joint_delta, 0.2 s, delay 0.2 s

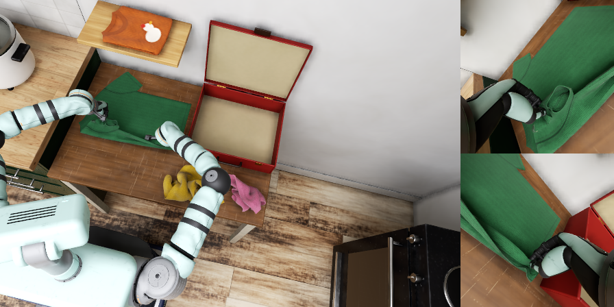R joints 98 38 -98 79 -122 67 -129, 594 -77 846, -25 0 -97, 97 0 -25, 0, tips 12 38 102, 18 46 104, 4 46 104. L joints 84 57 -77 84 95 -76 71, 607 217 880, -26 0 -97, -97 -1 26, 0, tips 13 -35 103, 17 -47 105, 5 -45 104. Torso joints 211. Base. Camera 100 -298 2036, 40 -2 -92, 23 -97 12

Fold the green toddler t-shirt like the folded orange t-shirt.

R491471509422557510420500t504522488i499484492m500494497 L495422508347534500407500t504474486i500519491m500508496 B500500500
